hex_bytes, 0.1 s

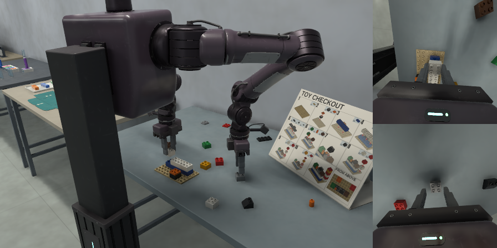R 156 608 1067, 0 100 0, 4 0 -100, 44. L -107 581 1189, -1 100 0, 73 1 69, 30. Base. Camera 658, -3 37 93, 100 7 0

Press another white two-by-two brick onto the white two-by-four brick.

7FA7FB7FE80080080098B808801801800800800FFE800800800
